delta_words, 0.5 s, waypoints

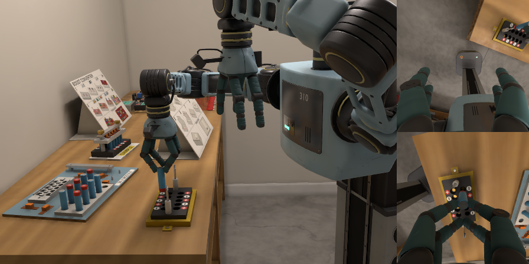R -114 385 1042, 0 100 0, -97 0 24, 13, tips 19 -14 131, 19 15 131, -19 6 128, -19 -6 128. L 70 203 821, 0 100 0, -26 0 97, 112, tips 19 66 131, 19 -66 131, -19 -66 131, -19 66 131. Base. Camera 1390, -1 28 96, 100 5 0

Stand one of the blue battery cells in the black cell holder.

R down 56 tipaway 0 close 12t500510497i500484494m500493497r500507497 L away 1 B500500500
